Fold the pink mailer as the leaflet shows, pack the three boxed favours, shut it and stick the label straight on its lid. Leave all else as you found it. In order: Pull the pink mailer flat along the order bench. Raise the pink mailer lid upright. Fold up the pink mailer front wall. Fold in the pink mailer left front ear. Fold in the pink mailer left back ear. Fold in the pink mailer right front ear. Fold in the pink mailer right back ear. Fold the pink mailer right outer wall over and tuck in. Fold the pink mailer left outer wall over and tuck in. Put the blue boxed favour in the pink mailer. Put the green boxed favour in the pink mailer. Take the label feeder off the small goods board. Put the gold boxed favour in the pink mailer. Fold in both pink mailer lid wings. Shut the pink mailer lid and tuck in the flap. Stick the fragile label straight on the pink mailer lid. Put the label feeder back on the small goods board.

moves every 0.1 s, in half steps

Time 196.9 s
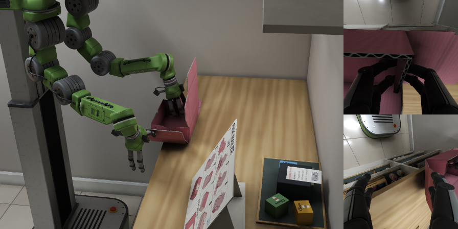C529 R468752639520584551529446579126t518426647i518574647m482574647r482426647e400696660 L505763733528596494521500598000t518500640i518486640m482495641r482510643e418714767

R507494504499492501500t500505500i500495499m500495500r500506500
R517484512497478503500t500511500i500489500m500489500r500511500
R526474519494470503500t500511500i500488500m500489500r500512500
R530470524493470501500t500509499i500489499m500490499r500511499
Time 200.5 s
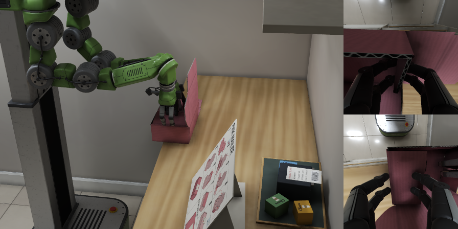C529 R494741682504599517522483596047t518469646i518532647m482530646r482469647e415690676 L505763733528596494521500598000t518500640i518486640m482495641r482510643e418713767

R502520490490498495500t500505500i500495500m500496500r500505500
R502522487489498494500t500505500i500495500m500496500r500505500
R503526489486500491500t500505500i500495500m500496500r500505500
R504532493485502484500t500499500i500495500m500496500r500505500
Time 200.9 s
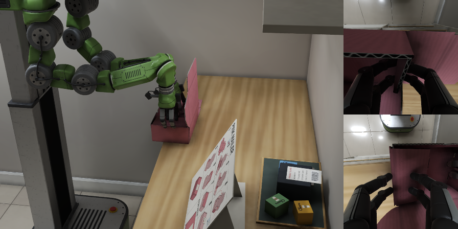C529 R494745680508599509520489597037t518475646i518528647m482524646r482476647e413694677 L505763733528596494521500598000t518500640i518486640m482495641r482510643e418713767

R506538497484502480500i500495500m500496500r500499500
R506538497484502474500i500495500m500496500
R506538495484502471500i500499500m500496500
R507536493485502467500i500501500m500496500
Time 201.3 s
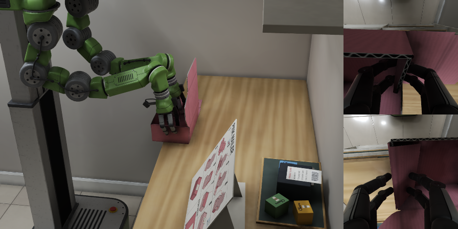C529 R495752679525597499520496598037t518473646i518525647m482520646r482475647e404702678 L505763733528596494521501598000t518500640i518486640m482495641r482510643e418713767

R509532492486502464500m500496500
R506528492488500464500t500502499i500495499m500498499r500504499
R506524492490500466500t500506499i500489498m500493498r500509498
R507520493491500467500t500506499i500489498m500493498r500509498
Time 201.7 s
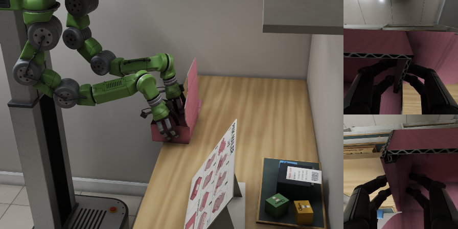C529 R497756678545589492520499598035t518474646i518525646m482518646r482477646e392709678 L505763733528596493521501598000t518500640i518486640m482495641r482510643e418713767

R507516496491500467500t500506499i500490498m500492498r500509498
R506516495492502469500t500504499i500490497m500492497r500507498
R507518493495500474500t500504499i500489497m500491497r500508498
R507522493495500483500i500489497m500491497r500509497
